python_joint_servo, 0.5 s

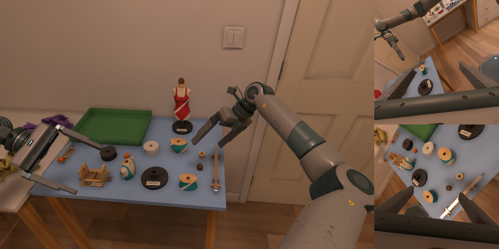R joints 72 57 -59 79 -74 84 4, 682 -378 165, 14 54 -83, 30 -82 -49, 128. L joints 52 25 -29 103 -74 89 -63, 544 16 242, -24 -85 -46, -84 42 -34, 128. Torso joints 609. Base. Camera 81 -215 719, 79 -11 -60, -14 -99 -1
right.servo_j([1.254, 1.003, -1.025, 1.379, -1.297, 1.467, 0.074])
right.gripper.move(0.128)
left.servo_j([0.902, 0.434, -0.509, 1.801, -1.296, 1.553, -1.095])
left.gripper.move(0.128)
torso.move(0.609)
base.move(0.000, 0.000, 0.000)

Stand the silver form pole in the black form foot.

right.servo_j([1.306, 0.806, -1.093, 1.205, -1.655, 1.792, 0.489])
left.servo_j([0.902, 0.434, -0.509, 1.802, -1.296, 1.553, -1.095])
